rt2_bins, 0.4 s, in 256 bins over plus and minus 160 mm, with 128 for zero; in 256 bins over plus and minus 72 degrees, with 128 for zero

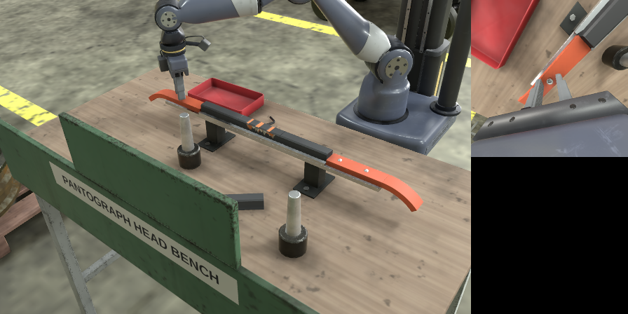R 507 -405 115, -1 0 -100, 55 84 0, 28. Base. Camera 1292 498 744, -60 -54 -59, -64 76 -5

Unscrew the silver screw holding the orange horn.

0 128 128 125 128 128 128 191 128 128 128
